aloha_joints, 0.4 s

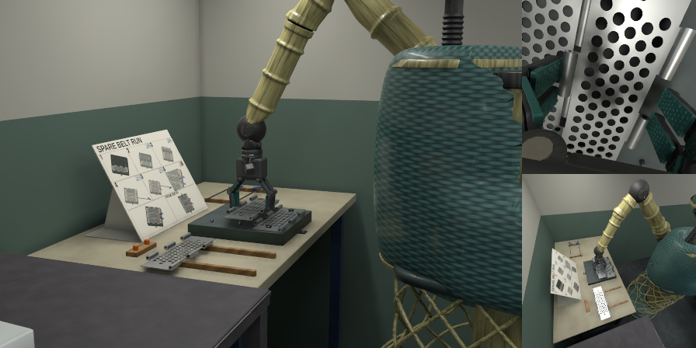R joints 138 -9 14 112 -6 -27 91, 663 -43 919, -1 0 -100, 94 35 -1, 99. Torso joints 658. Base. Camera -523 1285 1348, 64 -74 -18, -76 -66 0
[2.416, -0.162, 0.245, 1.947, -0.097, -0.465, 1.591, 0.89, 0.658, 0.000, 0.000, 0.000]

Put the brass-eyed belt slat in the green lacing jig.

[2.405, -0.167, 0.242, 1.943, -0.092, -0.458, 1.596, 0.80, 0.658, 0.000, 0.000, 0.000]
